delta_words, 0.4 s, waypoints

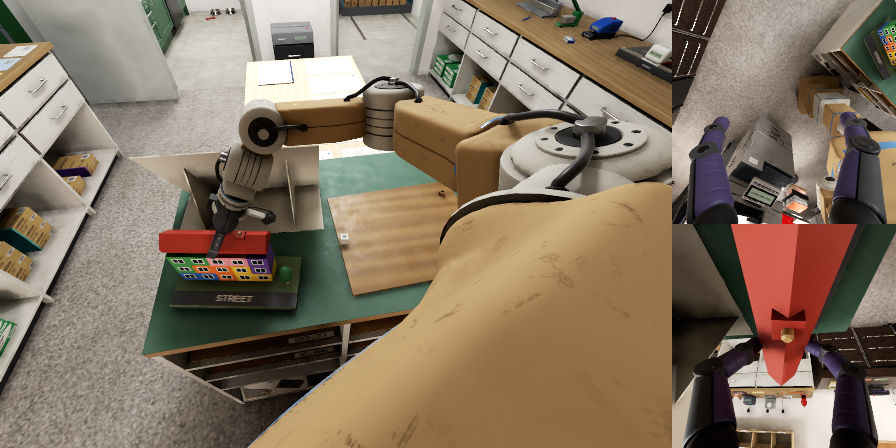R -260 505 364, -50 87 0, -1 0 -100, 48, tips 0 -33 146, 0 32 147. L -555 32 -166, 0 100 0, 65 0 76, 126, tips 0 75 146, 0 -74 147. Base. Head -50 51. Camera 662, 0 78 63, 100 0 0

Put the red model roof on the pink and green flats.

R down 16 near 6 tipaway 0 close 15t500517496i500474492 L right 0 B500500500
